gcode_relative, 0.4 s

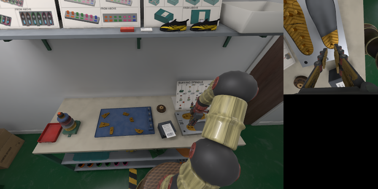R 403 -381 108, 0 0 -100, -90 43 -1, 21. Base. Camera 53 161 951, 67 -21 -71, -30 -95 0

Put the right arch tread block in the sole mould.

G91 G1 X46.9 Y88.6 Z6.3 A0.0 B0.0 C-4.7 S20.8
